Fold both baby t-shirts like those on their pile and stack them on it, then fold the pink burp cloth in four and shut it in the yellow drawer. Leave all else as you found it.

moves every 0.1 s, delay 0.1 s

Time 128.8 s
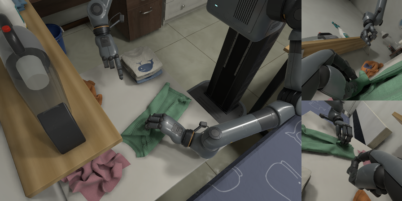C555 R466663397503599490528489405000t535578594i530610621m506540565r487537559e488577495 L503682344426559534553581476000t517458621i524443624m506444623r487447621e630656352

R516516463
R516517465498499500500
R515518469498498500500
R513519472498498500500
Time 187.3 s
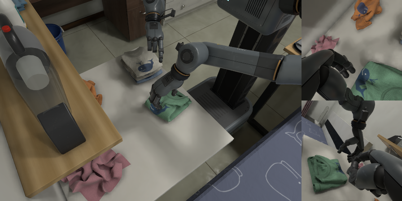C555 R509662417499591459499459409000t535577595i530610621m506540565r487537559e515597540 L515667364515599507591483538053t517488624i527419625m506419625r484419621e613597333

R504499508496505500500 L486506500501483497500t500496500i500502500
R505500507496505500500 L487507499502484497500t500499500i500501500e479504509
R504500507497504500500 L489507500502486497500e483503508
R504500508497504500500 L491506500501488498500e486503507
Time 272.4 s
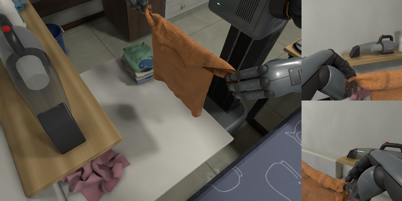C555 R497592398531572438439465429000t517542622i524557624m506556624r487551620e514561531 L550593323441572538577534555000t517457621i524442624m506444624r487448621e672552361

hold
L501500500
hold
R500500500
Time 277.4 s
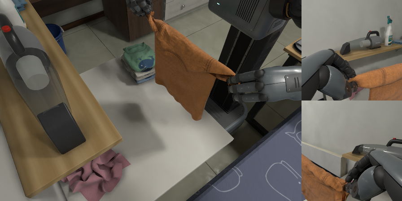C555 R499599400535575444448466422000t517542622i524557624m506556624r487551620e513564532 L553600325452575546587533537000t517457621i524442624m506444624r487448621e670554357

R507519506502492501500e497507501 L508518505498514498500
R508518506502492501500e497505500 L508518505498513498500
R509519506502493501500 L509518505498512499500
R510519506502493501500 L510519506499511499500
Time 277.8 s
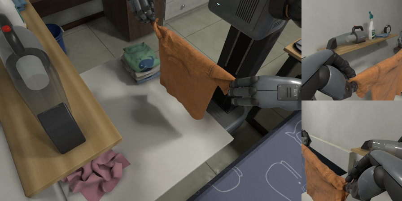C555 R503608403540578451459468415000t517542622i524557624m506556624r487551620e511567532 L557608327464578552593532517000t517457621i524442624m506444624r487448621e668557351

R510519506502493500500 L510519507499509498500
R509519507501494500500 L510518507500508498500
R510518508501494500500 L511518508500507499500
R512518509502494499500 L512517509501506499500
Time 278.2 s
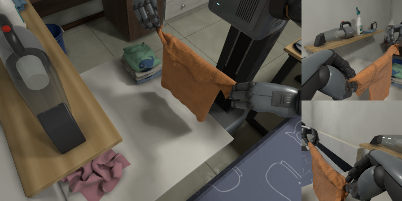C555 R507616405544579458468470410000t517542622i524557624m506556624r487551620e511569532 L562616330474579555595530503000t517457621i524442624m506444624r487448621e666560348

R513518510502494499500 L513517510501506498500
R512517510502495499500 L513517509500505498500
R510517508502496499500 L511517508500504498500
R508517506501496499500 L509517506501504498500
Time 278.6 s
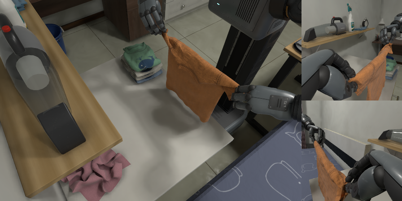C555 R513624410548580464475472407000t517542622i524557624m506556624r487551620e511570533 L567624334480579558596528496000t517457621i524442624m506444624r487448621e666560347

R505518504 L505518504
R501518500 L501518500
R497518497 L497518498
R493518495 L494518496
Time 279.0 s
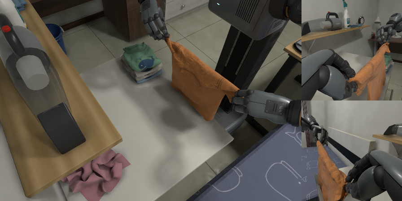C555 R515632411550580466478473406000t517542622i524557624m506556624r487551620e509571532 L570632336483579559596526492000t517457621i524442624m506444624r487448621e666562345

R491519494 L491518494
R490519493 L490518493499500500500
R489518491501502502500 L489519492497498500500
R487518490502504504500 L487519491496496499500
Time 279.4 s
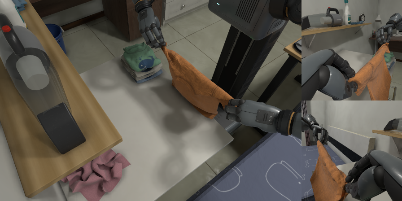C555 R512639409550580466479474406000t517542622i524557624m506556624r487551620e504573527 L567639334484579559596526492000t517457621i524442624m506444624r487448621e664569340

R486518489503505505500 L485518490494495499500
R485518488503506506500 L484518490493494499500
R484518487503507506500 L483518489493493498500
R483518487503507506500 L483518489493493498500
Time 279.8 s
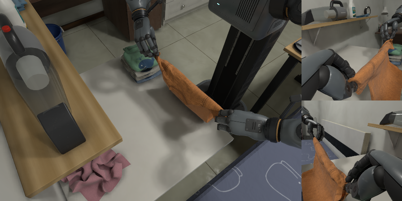C555 R506647405544583466475475406000t517542622i524557624m506556624r487551620e500576522 L561647329481583552597524496000t517457621i524442624m506444624r487448621e662576336

R484516487503507506500 L483517488493494499500
R484516487503507505500 L483516489494494499500
R485515488502505504500 L484515490495495500500
R485514489501504504500 L485515490496496500500
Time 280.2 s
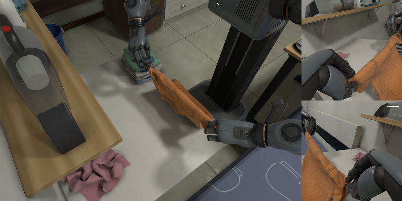C555 R498656398532589467466478408000t517542622i524557624m506556624r487551620e495582517 L552656323478588541598522504000t517457621i524442624m506444624r487448621e659582333

R486513490500504503500 L485514490497496501500
R487513490499504503500 L486514490497496501500
R487513490499504503500 L487513491498496501500
R487512490499504503500 L487512491498496502500e491510495
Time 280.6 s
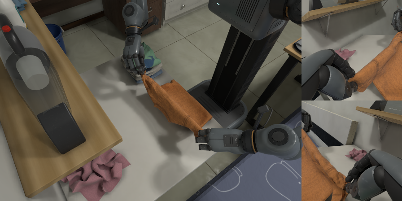C555 R492662394526590466462477410000t517542622i524557624m506556624r487551620e493589513 L546662319475590536597523509000t517457621i524442624m506444624r487448621e656589330

R487511490498504503500 L487512491498496503500e492512496
R487511491498504503500 L488511491498497503500
R488511492498503502500 L489511492498497502500
R489509491498503502500 L489509492498497502500
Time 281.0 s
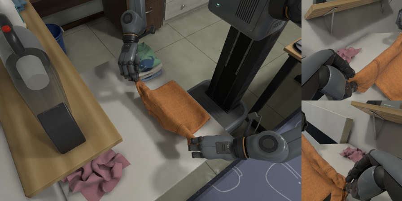C555 R486667389520590462458473413000t517542622i524557624m506556624r487551620e492598511 L540668315471590532596526513000t517457621i524442624m506444624r487448621e652595328

R490509492498503502500 L489509493498497503500
R490508493497502502500 L490508493499498503500
R494505496498501501500 L494505495
L498501499499499501500
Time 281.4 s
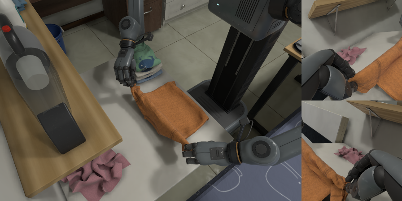C555 R481671386517590459456469416000t517542622i524557624m506556624r487551620e492607509 L535672311466590529594530517000t517457621i524442624m506444624r487448621e650601327

hold
hold
R500499500
hold
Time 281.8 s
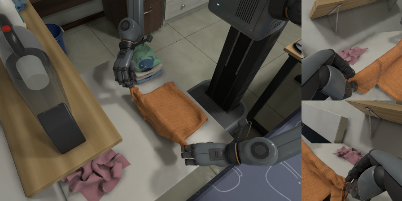C555 R480672385516589458456469416000t517542622i524557624m506556624r487551620e492608509 L535672311465589528593531517000t517457621i524442624m506444624r487448621e650602327

hold
L500500500
hold
hold
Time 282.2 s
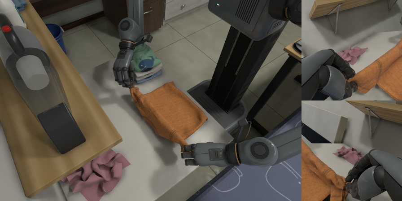C555 R480672385516589458456469416000t517542622i524557624m506556624r487551620e492607509 L535672311465589528594531517000t517457621i524442624m506444624r487448621e650602327

hold
hold
hold
hold
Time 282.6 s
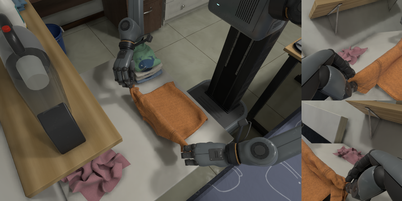C555 R480672385516589458456469416000t517542622i524557624m506556624r487551620e492607509 L534672311465589528594531517000t517457621i524442624m506444624r487448621e650602327

hold
hold
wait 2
R501503501500501501500 L501503500500499500500
R501506501501503502500 L501506501499498499500
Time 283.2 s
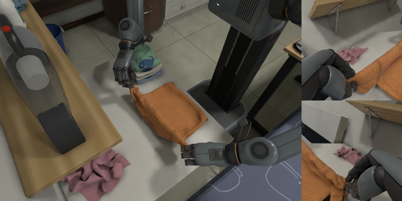C555 R480672385516589458456469416000t517542622i524557624m506556624r487551620e492607509 L534672311465589528594531517000t517457621i524442624m506444624r487448621e650602327

R502508501501504502500 L502508502498497499500
R502508501501504502500 L502508502497496500500
R503509501501503502500 L502509502497496500500
R503509500501503503500 L501509502497496499500
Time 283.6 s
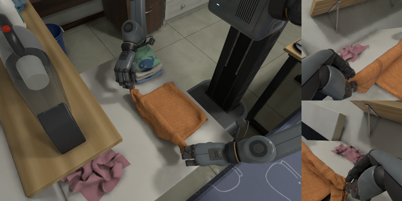C555 R481675386512590459452469418000t517542622i524557624m506556624r487551620e493611510 L535675311465590524593531520000t517457621i524442624m506444624r487448621e651603328

R502510501502504503500 L501509502497496499500
R501510501502504502500 L501510501497497499500
R502510500502504502500 L501509501498497499500
R501509500503503502500 L501509502498497498500
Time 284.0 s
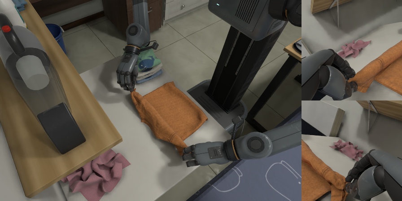C555 R481679386506592461449469420000t517542622i524557624m506556624r487551620e494615510 L536679311465592518592531524000t517457621i524442624m506444624r487448621e652606329

R501509500504503501500 L500508501498497497500
R501508500504503500500 L500508501498497497500
R500507500503502501500 L500507500498498497500
R500506500503502501500 L501506501499498497500
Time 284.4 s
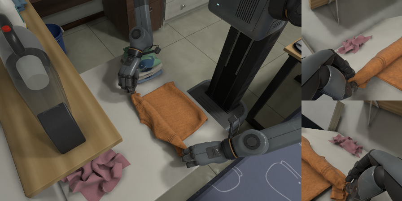C555 R482683386503593464446471421000t517542622i524557624m506556624r487551620e494617507 L536683312467593515592528527000t517457621i524442624m506444624r487448621e652607328

L500502500
L500501500
hold
hold
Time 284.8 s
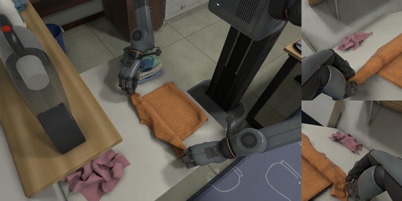C555 R482685386501595467445473421000t517542622i524557624m506556624r487551620e494617506 L536685312469594513592526529000t517457621i524442624m506444624r487448621e651606328

R500500500
hold
R499500500 L499499500
R497499498 L497498498499500500500
R495497496500501500500 L495498496499499499500
R494497495 L494498496499499499500
R493497495501501501500 L493497495499498500500
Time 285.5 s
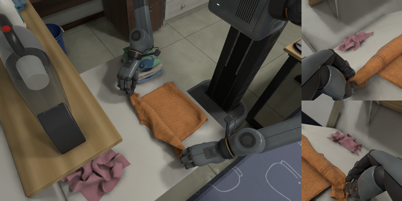C555 R480684385501594467444473421000t517542622i524557624m506556624r487551620e493617505 L534684311470595511592526529000t517457621i524442624m506444624r487448621e649606327

R493498494501502501500 L492497495499498500500
R492498494501502501500 L492498494
R492498494501501501500e497495491 L491498494499499500500
R491498493501501501500e497496491 L490499494499498500500
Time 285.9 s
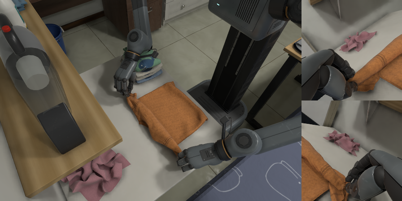C555 R477683382499595469443474422000t517542622i524557624m506556624r487551620e492616502 L531683308470595510592526531000t517457621i524442624m506444624r487448621e646605326

R490498492500502501500e498499491 L490499493498498499500
R491500493500502501500 L490499493
R490500493501501501500 L490499493499499500500
R491500493501501501500 L490501494499499500500
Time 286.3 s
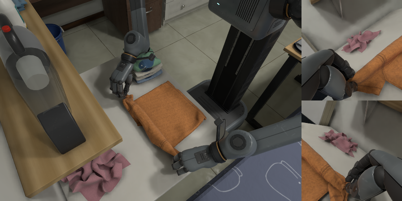C555 R473683379497595469442474423000t517542622i524557624m506556624r487551620e491615499 L527683305471595507591526532000t517457621i524442624m506444624r487448621e642604325

R491500493500502501500 L490501493499498500500
R491501493500502501500 L491501494499498499500
R491501493501501501500 L491501494
R491501494501501501500 L492501494499499500500
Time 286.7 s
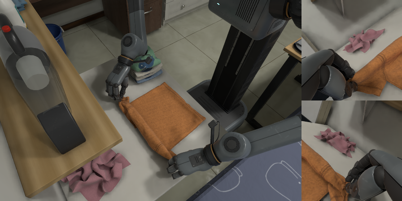C555 R469683376496595470440474424000t517542622i524557624m506556624r487551620e491615495 L522683302471596505590526534000t517457621i524443624m506444624r487448621e637605324

R493502494 L493502495499499500500
R493502495500501501500 L493501495
R494501496 L493501496
R495501497 L495502497
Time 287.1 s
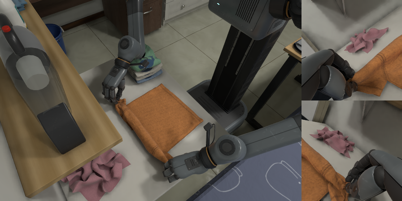C555 R465684374494595471440473425000t517542622i524557624m506556624r487551620e491616492 L519684300471596504590526535000t517457621i524443624m506444624r487448621e634605324

L498501498499499500500
L500500499
L500500500500500500500
hold
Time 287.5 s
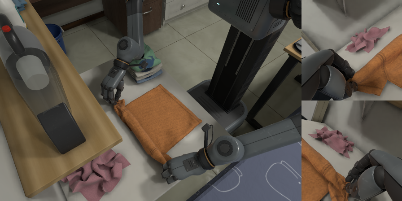C555 R464684373494595471440473425000t517542622i524557624m506556624r487551620e491616490 L518684299471596503590526535000t517457621i524443624m506444624r487448621e632606323

L500500500
hold
hold
R502500501 L502498501
R504499503 L504498503
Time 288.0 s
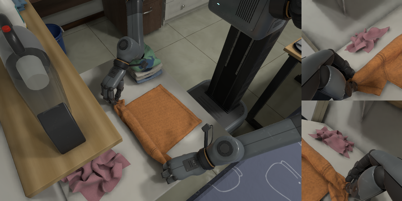C555 R464684373494595471440473425000t517542622i524557624m506556624r487551620e491616491 L518685299471596504590526535000t517457621i524443624m506444624r487448621e632606323

R505497504 L506497504
R506497505 L507498505
R507498505 L507499505
R508500505 L507499506
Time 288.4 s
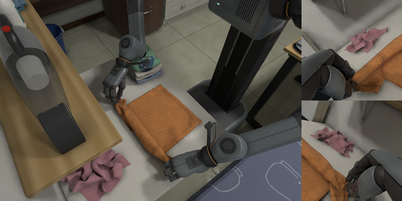C555 R467683375494595471439473425000t517542622i524557624m506556624r487551620e491616492 L521684301471596504590526535000t517457621i524443624m506444624r487448621e635605324

R507501506e500498505 L507500505
R507502506 L508502506
R507503505 L507503505
R507505505 L507505504
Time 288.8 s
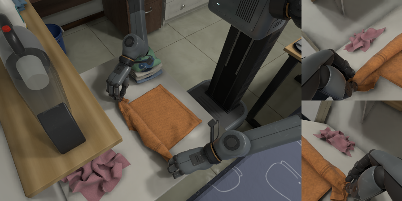C555 R470684377494595471440473425000t517542622i524557624m506556624r487551620e491616495 L524684304471596504590526535000t517457621i524443624m506444624r487448621e638605324

R506506504 L506506503
R505506503 L505506503
R503504502 L503504503
hold
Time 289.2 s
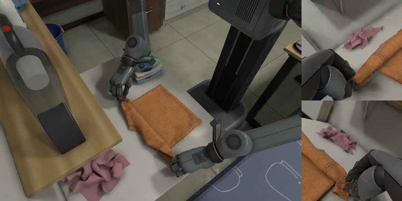C555 R472686379494595471440473425000t517542622i524557624m506556624r487551620e492618496 L526686305471596504590526535000t517457621i524442624m506444624r487448621e641608325

hold
L500500500
hold
Lt502489496
R500500501t501508498i499493498m500497499r500501501 Lt501492497i499509497m500503499r500499500
Rt500501500i500498499m500500499r500505501 Lt501500500i500503499m500499500r500496500
R499500501t500494502i500502500m500503500r499508500 L501500499t500508502i500499500m500497501r499493500
R499500501t500492501i500503500m500503500 Lt500509502i500498500m500497500
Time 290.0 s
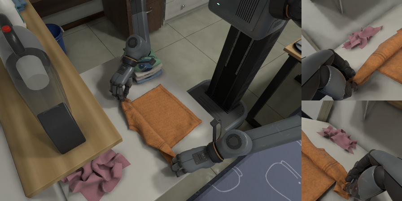C555 R472686379494595471440473425000t517541622i524557624m506557624r487554621e492618497 L526687305471596504590526535000t517458622i524442624m506443624r487445621e641608325

Rt500492501m500503500 Lt500509502m500497500
Rt500496500 Lt500504501i500498500m500498500r500498500
Rt500497500i500503500m500503500r500503500 Lt500503500i500497500m500497500r500497500
R499500501 Li500498500m500498500
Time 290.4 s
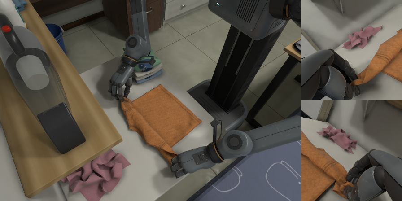C555 R472686379494595471440473425010t517533623i525560625m506560624r486560621e492618497 L527687305471596504590526535010t517467624i525440624m506440624r486440621e641608325

Rt500496500i500504500m500504500r500505500 L501500499t500504500i500496500m500496500r500496500
R499500501t500498500i500502500m500502500r500502500 Lt500502500i500498500m500498500r500498500
Rt500495500i500505500m500505500r500505500 Lt500505500i500495500m500495500r500495500
R499499501t500498500i500502500m500502500r500502500 L500499500t500502500i500498500m500498500r500498500
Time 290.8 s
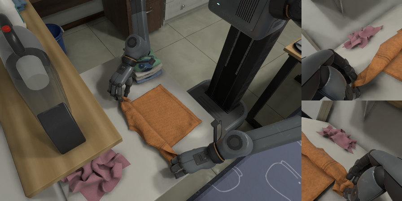C555 R472686380494595471440473425017t517530623i525564624m506564624r486564621e492618497 L527687305471596504590526535017t517470624i525437624m506436624r486436621e641608325

R499495501501499500500t500495500i500505500m500505500r500505500 L500495501500502499500t500505500i500495500m500495500r500495500
R499489501502496500500t500498500i500502500m500502500r500502500 L500489501500504498500t500502500i500498500m500498500r500498500
R499483501503493500500t500495500i500505500m500505500r500505500 L500483501499506497500t500505500i500495500m500495500r500495500
R498479500505491500500t500498500i500502500m500502500r500502500 L501479502499509496500t500502500i500498500m500499500r500498500
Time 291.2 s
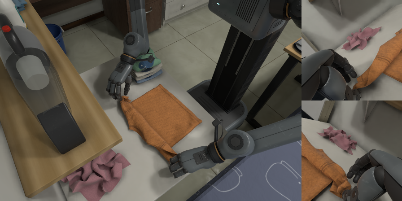C555 R471683380495596473443475422026t517526623i525568624m506568624r485568621e491615498 L527684305473596504592524532026t517474623i525432624m506432624r486432621e640604325

R498478498505490500500t500494500i500505500m500505500r500505500 L502478502499511496500t500506500i500495500m500495500r500495500
R498480497504489500500t500498500i500502500m500501500r500501500 L503479502499511496500t500502500i500499500m500499500r500499500
R498482496504487500500t500494500i500505500m500505500r500505500 L505482505499512496500t500506500i501495500m500494500r500495500
R497482496505486500500t500498500i500502500m500502500r500502500 L505483508499514496500t500502500i500498500m500498500r500498500
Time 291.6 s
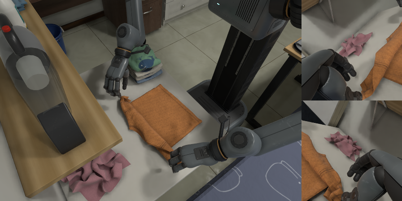C555 R471675380498597478454479414035t517521623i526572625m506572624r485572621e488602496 L528676306479598506596520518034t517479623i526428624m506428624r485428621e636589323

R498483495505484500500t500494500i501505500m500506500r499506500 L506484511499516496500t500506500i501494500m500494500r499494500e496480502
R499485493504483500500t500498500i500501500m500502500r500501500 L506484513499517496500t500501500i500498500m500499500r500498500
R499487492504483500500t500495500i500505500m500505500r500505500 L507486513499517496500t500505500i500495500m500495500r500495500
R498488492504484500500t500499500i500501500m500501500r500501500e520432440 L507486514499517497500t500501500i500499500m500499500r500499500
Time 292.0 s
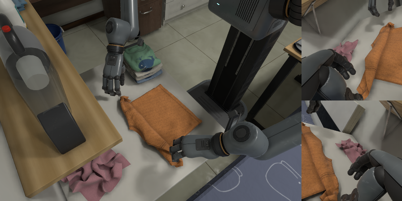C555 R470668377504599485479486403044t517517623i526576625m506577625r485577621e487583487 L531668311487599508599514492043t517483623i526423624m506423624r485423621e634580324

R493485493503485502500t500495500i501505500m500505500r500505500e526444440 L507488514499517497500t500506500i500495500m500495500r500495500
R493485495503485502500e519471459 L507489514499517497500
R496490497503489501500e508492482 L505492511499512498500
hold
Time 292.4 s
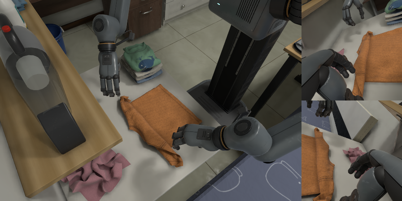C555 R468662374504599490501490401053t517512623i527581625m506582625r484582621e495562465 L534663317493599508594509468053t517488624i527418624m506418624r484418621e633576325

Ri500501500
hold
hold
hold
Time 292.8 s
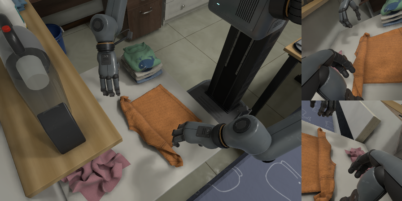C555 R468662374505600491503491400055t517511623i527582625m506583625r484582621e496562463 L534662318494599508594509466055t517489623i527418624m506418624r484418621e633576325

R500502501 L499501500
R500503501 L499502501
Re498503502 L500502500
hold
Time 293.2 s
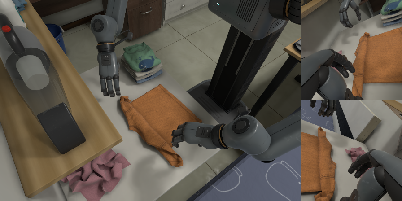C555 R468663374505600491503491400055t517511623i527582625m506583625r484582621e496562464 L534663318494599508594509467055t517489623i527418624m506418624r484418621e633576325

hold
hold
R500502500 L500501501
R500503500e497505502 L500502500
Re497505503 L500502500
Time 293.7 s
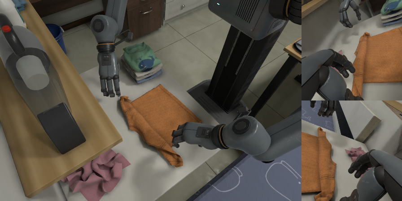C555 R468663374505600491503491400055t517511623i527582625m506583625r484582621e495563464 L534663318494599508594509467055t517489623i527418624m506418624r484418621e633576325

hold
hold
hold
R501501500 L501501500
R500503500 L500502500
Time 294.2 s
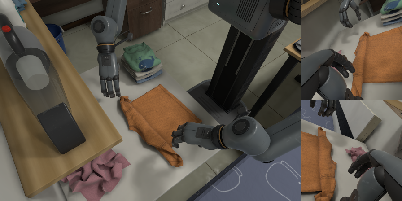C555 R468663374505600491503491400055t517511623i527582625m506583625r484582621e494564465 L534664318494599508594509467055t517489623i527418624m506418624r484418621e632576324

L500502500
hold
hold
hold
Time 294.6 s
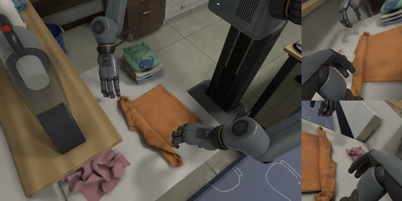C555 R468664374504600491503491400055t517511623i527582625m506583625r484582621e494565465 L534665317494599508594509467055t517489623i527418624m506418624r484418621e632577324

R500501500 L500501500
R500503500 L500503500
hold
hold
hold
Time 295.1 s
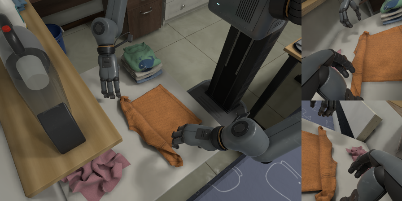C555 R468665374505600491503491400055t517511623i527582625m506583625r484582621e494565465 L534665317494599508594509467055t517489623i527418624m506418624r484418621e632577324

R516500501501496500500t500498500i500502500m500502500r500503500 L489501505499503500500t500502500i500498500m500498500r500498500
R532501501502492501500 L477502510499507499500
R541502501502491501500t500495500i500504500m500504500r500504500 L470504512499509498500t500504500i500495500m500495500r500495500
R543502501501490501500t500498500i500502500m500502500r500502500 L468504512498509499500t500502500i500498500m500498500r500498500
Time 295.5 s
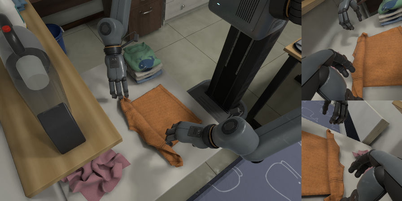C555 R477665374504600493511493401058t517510623i527584625m506584625r484585621e495564465 L528666320495600507592507460058t517491624i527416624m506416624r484416621e627578324

R545503501502489502500t500495500i500505500m500505500r500505500 L466505513497509499500t500505500i500495500m500495500r500495500
R547505502502489502500t500498500i500502500m500502500r500502500 L466506513497510499500t500502500i500498500m500498500r500498500
R548507501502489501500t500494500i501506500m500506500r500505500 L466507513498510499500t500506500i501494500m500494500r499494500
R545508501502489501500t500498500i500501500m500502500r500501500 L467508513498509499500t500502500i500498500m500498500r500498500
